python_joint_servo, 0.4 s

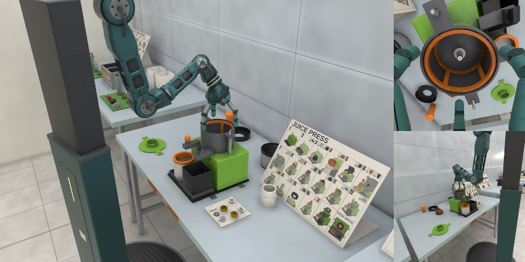R joints 13 4 116 -30 -92 -139, 407 -134 261, 0 0 -100, -45 89 0, 132, tips 0 -74 153, 64 37 152, -65 37 153. Torso joints 811. Base. Camera -487 -969 860, 60 65 -46, 72 -69 -2
arm.servo_j([0.233, 0.076, 2.033, -0.516, -1.608, -2.430])
arm.gripper.move(0.132)
arm.move_thumb(0.000, -0.074, 0.153)
arm.move_index(0.064, 0.037, 0.152)
arm.move_middle(-0.065, 0.037, 0.153)
torso.move(0.811)
base.move(0.000, 0.000, 0.000)

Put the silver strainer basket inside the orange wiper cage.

arm.servo_j([0.173, 0.314, 1.831, -0.615, -1.733, -2.295])
arm.gripper.move(0.123)
arm.move_thumb(0.000, -0.072, 0.153)
arm.move_index(0.060, 0.035, 0.153)
arm.move_middle(-0.061, 0.035, 0.153)
